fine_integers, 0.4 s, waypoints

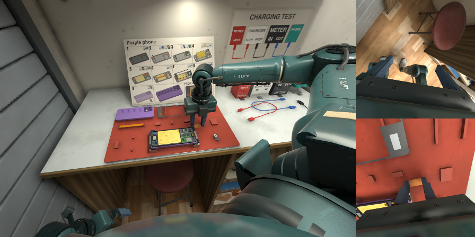R 391 -368 880, -1 1 -100, -44 -90 0, 33. L 325 54 689, 10 -38 -92, 4 -92 38, 110. Base. Head -37 42. Camera 97 -50 1290, 60 -45 -67, -60 -80 0
39100,-36765,88019,-30581,7011,99,3254,32495,5367,68864,27479,798,1297,11000,0,0,0,-6395,7278

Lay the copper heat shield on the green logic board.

39059,-36734,88808,-30575,7035,99,2954,32494,5366,68861,27479,798,1296,11000,-3,-9,-1,-6384,7279
